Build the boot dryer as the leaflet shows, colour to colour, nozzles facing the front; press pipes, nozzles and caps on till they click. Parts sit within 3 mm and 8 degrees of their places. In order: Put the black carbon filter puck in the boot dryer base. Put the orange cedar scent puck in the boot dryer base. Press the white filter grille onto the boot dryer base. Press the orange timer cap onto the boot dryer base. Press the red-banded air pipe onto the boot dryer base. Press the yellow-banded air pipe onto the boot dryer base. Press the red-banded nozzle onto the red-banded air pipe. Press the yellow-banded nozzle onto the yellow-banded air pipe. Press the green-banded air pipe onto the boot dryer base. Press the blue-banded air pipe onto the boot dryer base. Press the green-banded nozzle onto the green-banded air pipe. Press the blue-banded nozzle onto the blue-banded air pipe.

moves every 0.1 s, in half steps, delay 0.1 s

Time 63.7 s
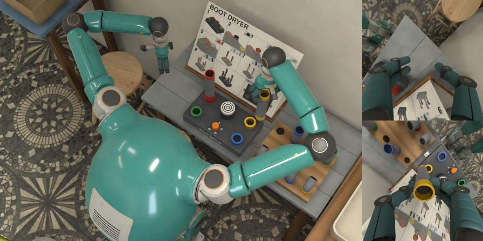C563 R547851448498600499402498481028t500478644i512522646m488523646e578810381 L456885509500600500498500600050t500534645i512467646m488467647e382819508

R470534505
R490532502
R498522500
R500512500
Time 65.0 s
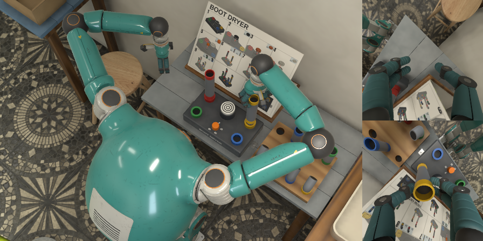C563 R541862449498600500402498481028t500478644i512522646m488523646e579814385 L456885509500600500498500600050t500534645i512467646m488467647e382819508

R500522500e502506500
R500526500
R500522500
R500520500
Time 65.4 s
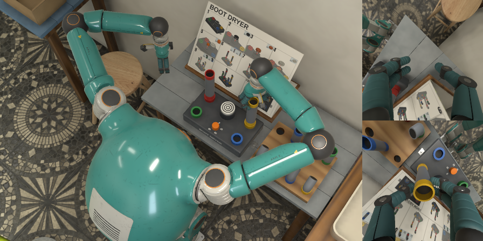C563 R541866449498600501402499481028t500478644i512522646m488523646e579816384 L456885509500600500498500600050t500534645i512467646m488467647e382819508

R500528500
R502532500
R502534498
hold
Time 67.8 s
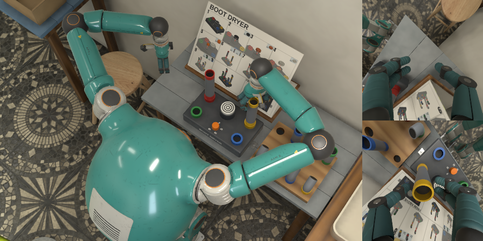C563 R541867449498600500402498481050t500466645i512533646m488533646e579816384 L456885509500600500498500600050t500534645i512467646m488467647e382819508

R502452498
R504448492e494470490
R512460476e500476474
R523484450
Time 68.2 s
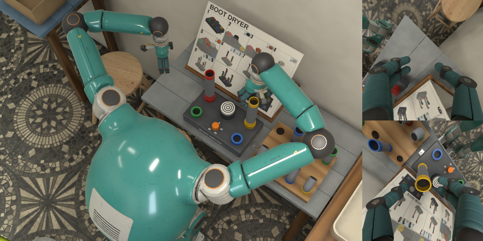C563 R542856446499600500402499481061t500461646i512538646m488538646e578811382 L456885509500600500498500600050t500534645i512467646m488467647e382819508

R535510425498498500500
R540526413
R542540407500498498500
R542546407500498498500
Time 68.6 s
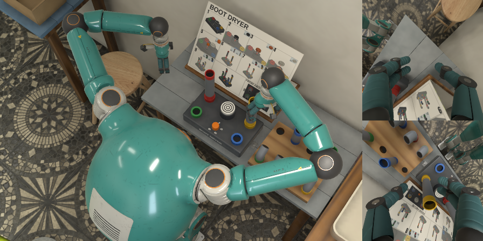C563 R549860431499600500402499480061t500460646i512539646m488538646e581813368 L456885509500600500498500600050t500534645i512467646m488467647e382819508

R542550409498498500500
R540554413498498500500
R537562421
R533570429500498500500
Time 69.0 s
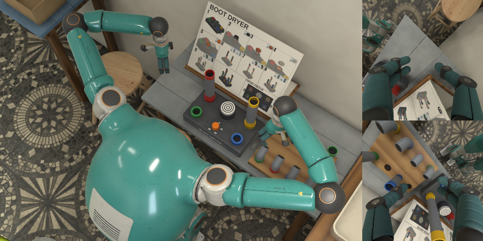C563 R558871412500600500402500479061t500460646i512539646m488538646e580816344 L456885509500600500498500600050t500534645i512467646m488467647e382819508

R525570446
R513562468498498500500
R506546488
R502530496
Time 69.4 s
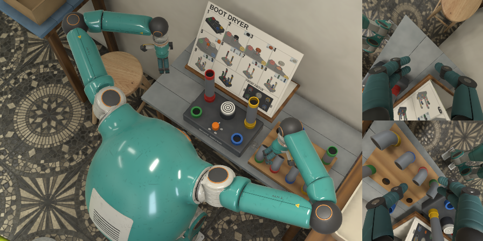C563 R563885402499600499403499477061t500460646i512539646m488538646e576817330 L456885509500600500498500600050t500534645i512467646m488467647e382819508

R500516500
R500510500
hold
hold
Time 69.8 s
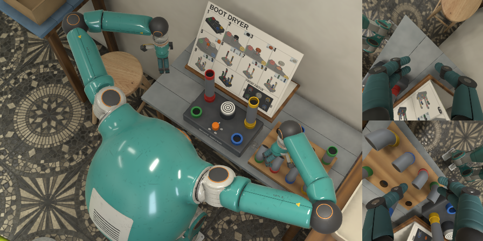C563 R563888402500600499403499477061t500460646i512539646m488538646e577818330 L456885509500600500498500600050t500534645i512467646m488467647e382819508

hold
R500520500502502498500
R502542502
R502562500502502500500
R500574502e510516516
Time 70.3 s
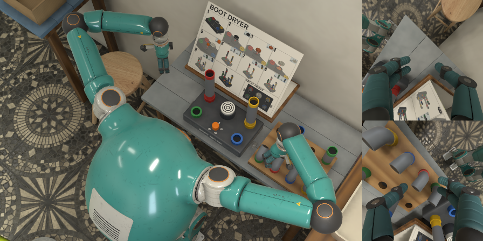C563 R563894402501600500402501478061t500460646i512539646m488538646e578820331 L456885509500600500498500600050t500534645i512467646m488467647e382819508

R496574502
R496564504t500504500i500496500m500496500
R494548502t500512500i500488500m500488500
R494532502t500512500i500488500
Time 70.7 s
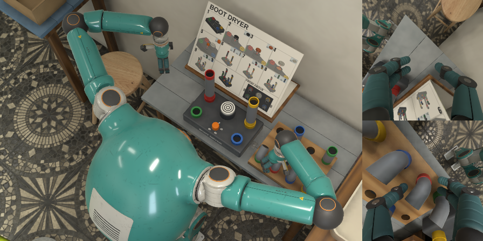C563 R563908403500600500402500479060t500461646i512538646m488538646e580823335 L456885509500600500498500600050t500534645i512467646m488467647e382819508

R498516502t500512500i500488500m500488500
Rt500511500i500488500m500488500
Rt500510498i500493499m500493499
Rt500522491i500485495m500485495
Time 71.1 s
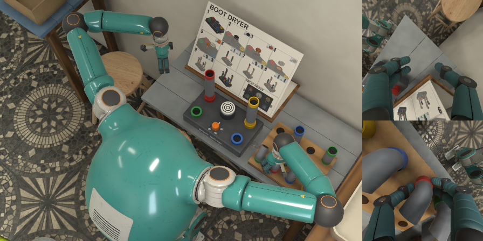C563 R562913403501600500402501479032t500475646i512524647m488524647e581826336 L456885509500600500498500600050t500534645i512467646m488467647e382819508

Rt500534482i500475489m500475489
Rt500536480i500472488m500472488
Rt500536480i500470487m500469487
hold
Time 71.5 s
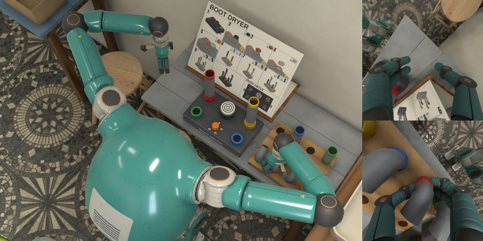C563 R562912403501600500402501479028t500478645i512523646m488523646e581826336 L456885509500600500498500600050t500534645i512467646m488467647e382819508

hold
R500478500
R498454500500506500500
R488428506500532500500
R476414512500560500500
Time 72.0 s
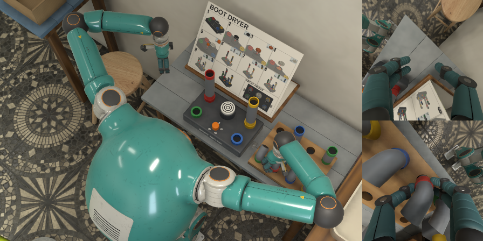C563 R562908403501600500402501480028t500478645i512523646m488523646e580824335 L456885509500600500498500600050t500534645i512467646m488467647e382819508

R458412525500576502500
R443418537500580502500
R433428545498580502500e517486572
R431434553498582502500
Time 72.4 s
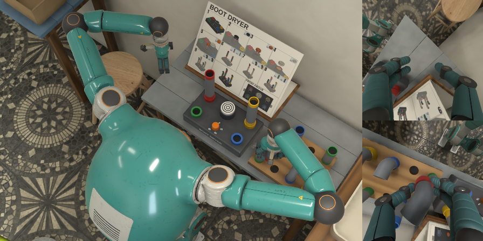C563 R553889408500600501405500531028t500478645i512523646m488523646e580820339 L456885509500600500498500600050t500534645i512467646m488467647e382819508

R431440557500582502500
R431446561500582500500
R431448565500584500500
R431450569502584502500e484468608
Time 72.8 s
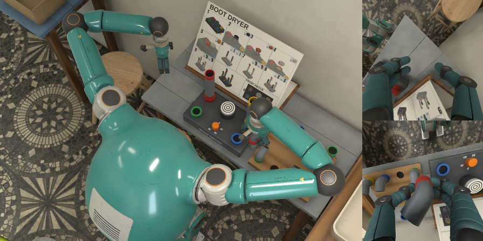C563 R538876420500600500439500579028t500478645i512523646m488523646e583816360 L456885509500600500498500600050t500534645i512467646m488467647e382819508

R433452573502582502500e474460602
R435452575502582500500e466460601
R439454579502582500500e456460597
R441456581502582500500e450460589
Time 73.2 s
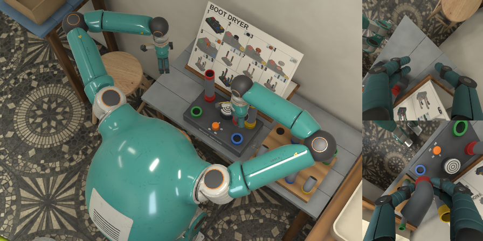C563 R524865436500600501495499600028t500478645i512523646m488523646e577809383 L456885509500600500498500600050t500534645i512467646m488467647e382819508

R445458583502582500500e443460581
R447458585502582500500e437458573
R450458589502582500500
R454462591502582500500
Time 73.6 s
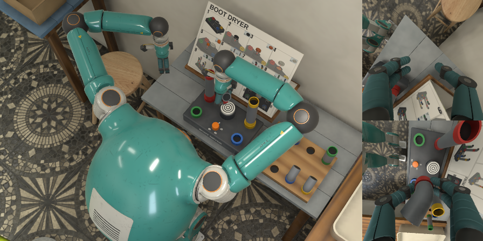C563 R511856454501600501553498585028t500478645i512523646m488523646e565800402 L456885509500600500498500600050t500534645i512467646m488467647e382819508

R460464593502580498500
R464468589504574498500
R473482572504560498500
R485496550502542500500e456492527
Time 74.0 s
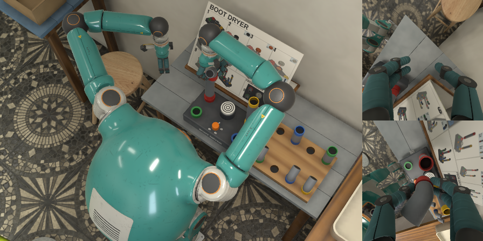C563 R501847475503600500593497537028t500478645i512523646m488523646e545794418 L456885509500600500498500600050t500534645i512467646m488467647e382819508

R494508526502522500500
R498512508
R502510500
R502508500
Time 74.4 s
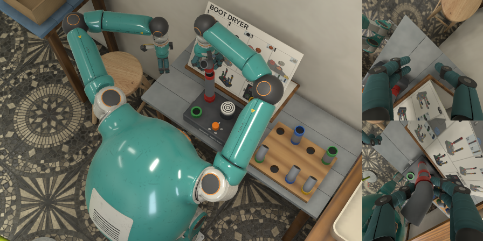C563 R500849480503600500597497523028t500478645i512523646m488523646e542793420 L456885509500600500498500600050t500534645i512467646m488467647e382819508

R500504500
hold
hold
R502506502500502502500
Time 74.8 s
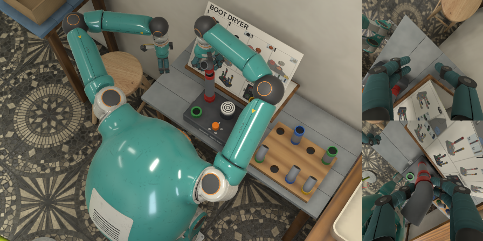C563 R500850480503600501597497523028t500478645i512523646m488523646e543794420 L456885509500600500498500600050t500534645i512467646m488467647e382819508

R506516504498502504500
R506520502498502502500t500535482m500469486
R502520500
R498522500
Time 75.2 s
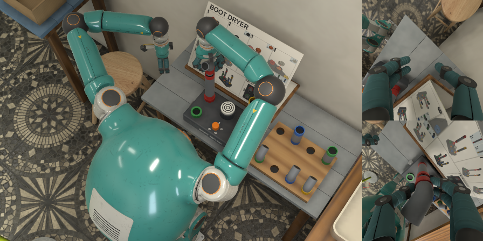C563 R501853480502600500598498522028t500478645i512523646m488523646e544796420 L456885509500600500498500600050t500534645i512467646m488467647e382819508

R498524500
R500524500
R500524500
R500522500
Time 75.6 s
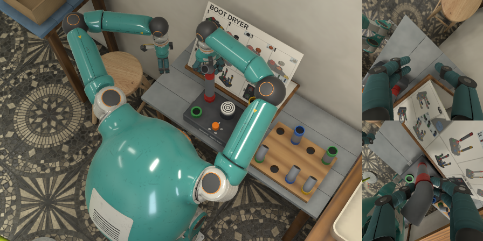C563 R501857480502600500598498522028t500478645i512523646m488523646e544798421 L456885509500600500498500600050t500534645i512467646m488467647e382819508

R500528500
R500532500t500536480i500471488m500470488
R500534500
R500534500
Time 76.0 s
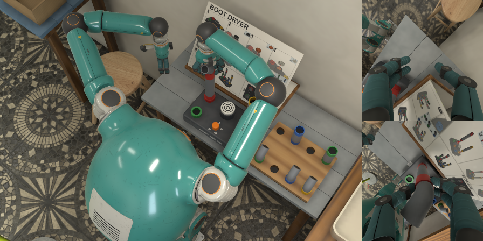C563 R501858480502600501598498521028t500479644i512523646m488524646e545798421 L456885509500600500498500600050t500534645i512467646m488467647e382819508

hold
hold
R502518500
R502506500
R500500500
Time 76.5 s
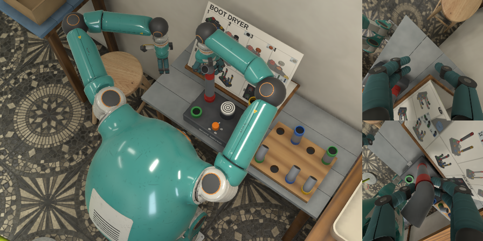C563 R500858480502600501598497521028t500479644i512524646m488524646e545798421 L456885509500600500498500600050t500534645i512467646m488467647e382819508

R500496500
R500496500
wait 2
R500498500t500527487i500477492m500476492
Rt500510497i500492498m500492498
Rt500499500i500501500m500501500
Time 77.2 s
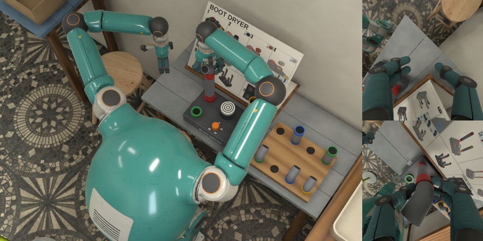C563 R501858480502600500598498522028t500479644i512524646m488524646e545798421 L456885509500600500498500600050t500534645i512467646m488467647e382819508

R498498502t500498500i500502500m500502500
R496498504t500498500i500503500m500503500
R494498504t500497500i500503500m500503500
R494500502t500487500i500511500m500512500
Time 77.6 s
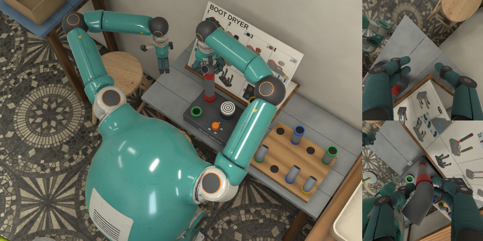C563 R500857481502600500598498521035t500476645i512527647m488528647e544798421 L456885509500600500498500600050t500534645i512467646m488467647e382819508

Rt500487501m500513500
Rt500490501i500508500
Rt500495500m500502500
R500498500
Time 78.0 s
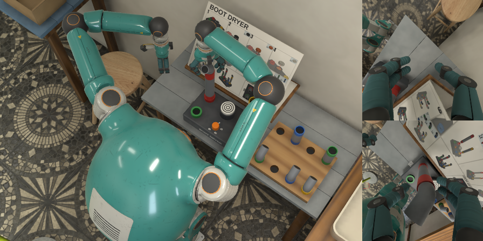C563 R500857481502600500598498522059t500463646i512537647m488540647e544798422 L456885509500600500498500600050t500534645i512467646m488467647e382819508

R500480500m500498500
R500458500t500498500i500502500m500499500e490476492
R500434500
R502422500500498500500
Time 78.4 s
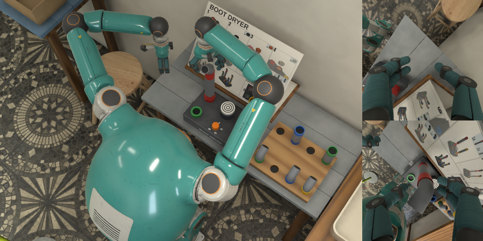C563 R500849481502600500598498522061t500460645i512538647m488539647e542794420 L456885509500600500498500600050t500534645i512467646m488467647e382819508

R508432492500488500500
R520450480500474500500
R539474457498458500500
R557494437498446500500e565500447
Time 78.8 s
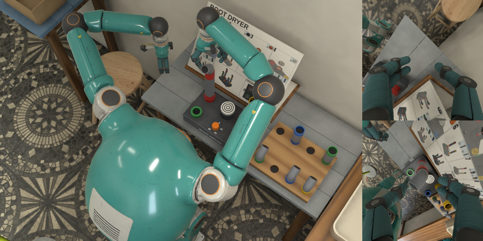C563 R502838478502600500594498535062t500460645i512539647m488539647e542791418 L456885509500600500498500600050t500534645i512467646m488467647e382819508

R567510425500440500500
R571520421500438500500
R571526421498438500500
R569528423498436500500
